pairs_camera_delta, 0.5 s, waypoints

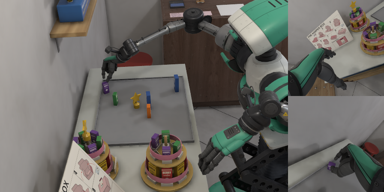R -183 -88 1758, -28 90 35, -56 -44 70, 11, tips 16 28 124, 15 65 125, 6 44 74, -10 40 66, -21 39 60. L 221 185 1028, 6 82 57, 99 -13 8, 96, tips 15 12 123, 21 -106 124, 4 -106 125, -13 -107 122, -28 -104 102. Base. Camera 1009, -6 -82 -57

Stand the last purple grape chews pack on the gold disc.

R: position x=+3 y=+25 z=+18 grip=+1 thumb thumb_x=+0 thumb_y=+0 thumb_z=+0 index index_x=+0 index_y=+0 index_z=+0 middle middle_x=+0 middle_y=+0 middle_z=-1 little little_x=+0 little_y=+0 little_z=+0 | L: position x=+0 y=+0 z=+0 | base forward=+0 left=+0 turn_left=+0.0
